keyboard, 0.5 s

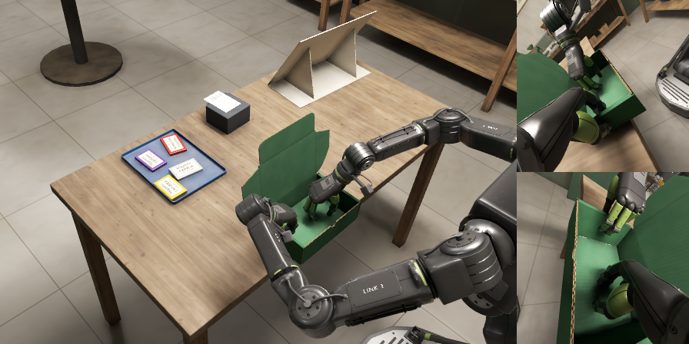R 244 1102 987, 8 100 2, -97 8 -24, 30, tips 15 25 125, 24 70 125, 6 70 125, -10 40 67, -21 39 60. L 118 1071 873, 4 100 7, -71 7 -71, 13, tips 16 -35 123, 23 -63 124, 7 -64 123, -10 -43 56, -22 -42 51. Base. Camera 1921, 3 69 72, 100 -5 0

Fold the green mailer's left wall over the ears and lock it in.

R> x1 index 0 -1 0 L> a2 r3 s1 i9 l10 x13 thumb 0 -1 -1 index 0 -1 1
